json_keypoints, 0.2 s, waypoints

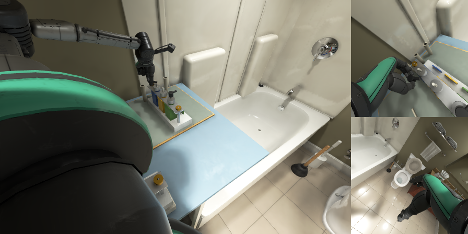R 423 -420 512, 0 0 -100, 100 0 0, 96, tips 15 -12 123, 21 106 124, 4 106 125, -13 107 122, -28 104 102. L 376 625 209, 0 0 -100, -38 -92 0, 16, tips 14 -31 124, 24 -63 125, 6 -62 125, -10 -43 56, -22 -41 51. Base. Head 50 42. Camera 68 64 555, 46 57 -69, 76 -65 -3
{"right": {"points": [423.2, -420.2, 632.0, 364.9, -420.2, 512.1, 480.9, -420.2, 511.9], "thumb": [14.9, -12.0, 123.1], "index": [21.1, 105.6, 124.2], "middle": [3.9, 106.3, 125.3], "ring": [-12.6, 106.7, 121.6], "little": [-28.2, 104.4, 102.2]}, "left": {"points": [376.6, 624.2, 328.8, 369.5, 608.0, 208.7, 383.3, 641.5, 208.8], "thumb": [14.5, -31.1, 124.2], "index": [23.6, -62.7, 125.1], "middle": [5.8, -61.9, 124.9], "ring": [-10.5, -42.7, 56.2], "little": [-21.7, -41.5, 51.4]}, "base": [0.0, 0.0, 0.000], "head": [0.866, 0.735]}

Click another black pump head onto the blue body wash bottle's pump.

{"right": {"points": [423.5, -420.1, 632.0, 365.2, -420.1, 512.1, 481.2, -420.0, 511.8]}, "left": {"points": [385.0, 627.7, 333.5, 382.4, 618.1, 213.4, 387.1, 638.5, 213.5], "thumb": [15.5, -42.1, 121.2], "index": [22.6, -56.7, 124.0], "middle": [5.8, -54.9, 122.9], "ring": [-10.7, -43.0, 55.8], "little": [-21.3, -41.5, 51.4]}, "head": [0.864, 0.733]}
